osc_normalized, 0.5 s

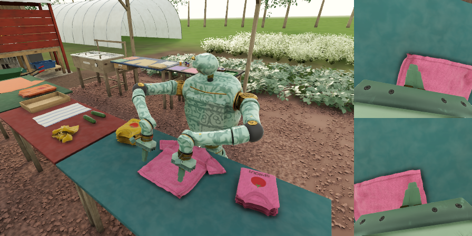R 599 -127 94, 25 -1 -97, 0 -100 1, 0. L 602 123 95, 26 -2 -97, -1 -100 1, 0. Base. Camera 1129 503 786, -70 -53 -48, -59 81 -2

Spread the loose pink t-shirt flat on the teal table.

[0.000, 0.000, 0.000, 0.000, 0.000, 0.000, 0.99, 0.000, -0.003, -0.002, 0.000, 0.000, 0.000, 1.00, 0.044, 0.000, 0.000]
